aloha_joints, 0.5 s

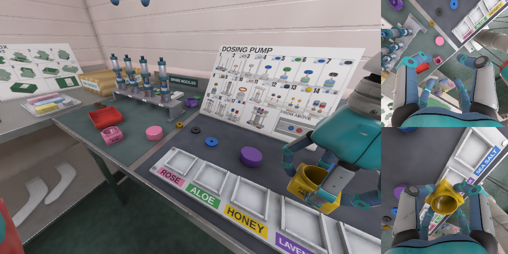R joints 79 33 -83 111 -101 80 109, 355 -64 97, 0 0 -100, -97 26 0, 48, tips 0 -30 123, 31 0 123, 0 31 123, -31 0 123. L joints 87 82 -57 117 -67 102 -32, 370 311 353, 0 0 -100, 0 -100 0, 64, tips 0 39 123, 39 0 123, 0 -39 123, -39 0 123. Torso joints 495. Base. Head 31 34. Camera 152 46 284, 70 43 -57, 52 -85 0
[1.514, 1.433, -0.994, 2.045, -1.175, 1.784, -0.550, 0.51, 0.000, 0.039, 0.123, 0.039, 0.000, 0.123, 0.000, -0.039, 0.123, -0.039, 0.000, 0.123, 1.377, 0.572, -1.454, 1.934, -1.758, 1.400, 1.908, 0.38, 0.000, -0.030, 0.123, 0.031, 0.000, 0.123, 0.000, 0.031, 0.123, -0.031, 0.000, 0.123, 0.495, 0.000, 0.000, 0.000, 0.546, 0.602]

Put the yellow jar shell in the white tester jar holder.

[1.514, 1.432, -0.994, 2.045, -1.175, 1.784, -0.550, 0.52, 0.000, 0.039, 0.123, 0.039, 0.000, 0.123, 0.000, -0.039, 0.123, -0.039, 0.000, 0.123, 1.380, 0.315, -1.501, 1.739, -1.804, 1.367, 1.726, 0.26, 0.000, -0.019, 0.119, 0.014, 0.000, 0.117, 0.000, 0.014, 0.117, -0.014, 0.000, 0.118, 0.495, 0.000, 0.000, 0.000, 0.544, 0.602]
